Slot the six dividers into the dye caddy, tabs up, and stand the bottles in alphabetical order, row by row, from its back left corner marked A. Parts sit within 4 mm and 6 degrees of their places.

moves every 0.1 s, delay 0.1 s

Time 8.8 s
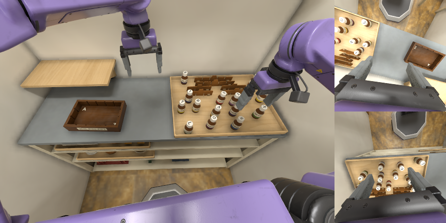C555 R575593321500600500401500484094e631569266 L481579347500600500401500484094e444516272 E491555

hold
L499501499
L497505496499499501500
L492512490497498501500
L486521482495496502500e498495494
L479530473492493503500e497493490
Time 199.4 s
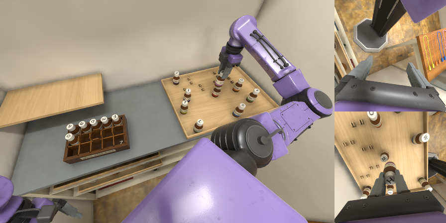C555 R568614383500600501527501404028e606581312 L433622230535586464482468407094e438504211 E456555

R433500471
R434500471
R434500471
R434500471
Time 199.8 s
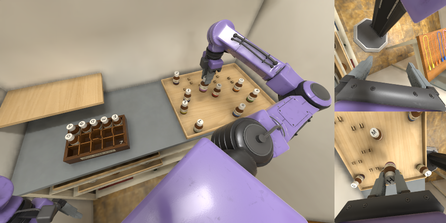C555 R545614374500600500527500404028e604578316 L433622230535586464482468407094e438504210 E456555

R433500471
R433501471
R433500471
R434500471500500500500
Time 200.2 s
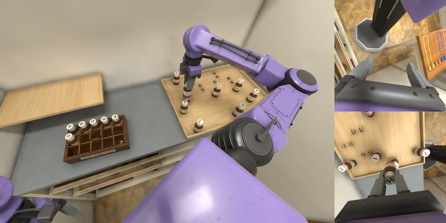C555 R523614364500600500527500404028e596574327 L433622230535586464482468407094e438504210 E456555

R434500471
R434500471
R433500472
R433500472
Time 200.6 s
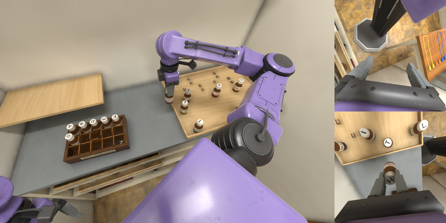C555 R500614354501600500527500404028e582570339 L433622230535586464482468407094e438504210 E456555

R433500471
R434500471e437487519
R434499471e434489514
R434499471e432491509
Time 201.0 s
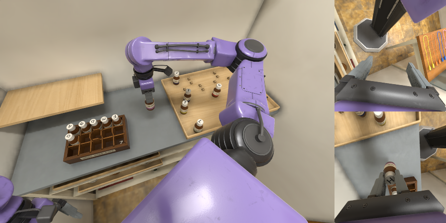C555 R478614345501600500527500404028e561564348 L433622230535586464482468407094e438504210 E456555

R434499471e432492504
R433500471e431492498
R433501471e432495493
R433500471e433495487
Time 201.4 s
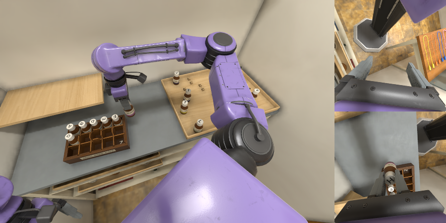C555 R455614335501600500527500404028e538561350 L433622230535586464482468407094e438504210 E456555

R434500471e434498482
R434500471e434499476
R434500472e436502471
R434501472e438503465
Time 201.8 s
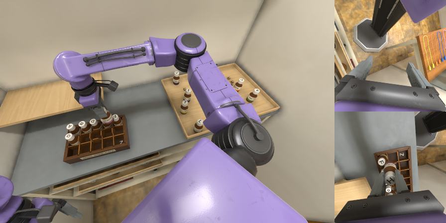C555 R436614327501600500527500404028e514559344 L433622230535586464482468407094e438504210 E456555

R437508473e443509462
R443517475e449515461
R459525482
R476528489
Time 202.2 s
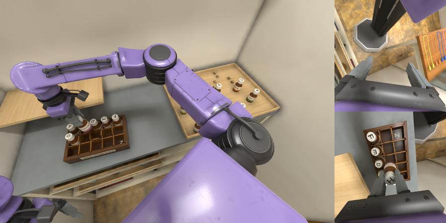C555 R411616317501600500527499404028e494562332 L433622230535586464482468407094e438504210 E456555

R490524496
R497517499
hold
hold
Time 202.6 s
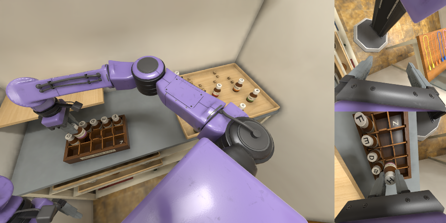C555 R405624314500600500527500404028e488566327 L433622230535586464482468407094e438504210 E456555

hold
hold
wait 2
R500500500
hold
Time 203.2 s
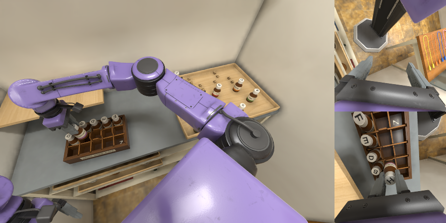C555 R405625314500600500527500404028e488567327 L433622230535586464482468407094e438504210 E456555

hold
R500504500
R500508499500499501500
R500513499
R500516500
R500520500500500500500
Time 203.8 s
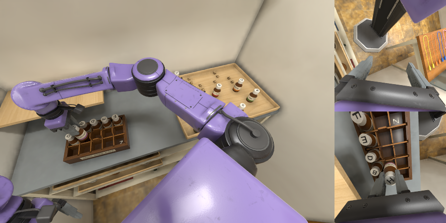C555 R405628314499600500527500404028e488568327 L433622230535586464482468407094e438504210 E456555

R500523500e500513500
R500525500e499515500
R500524500e498515499
R501520500e498511499
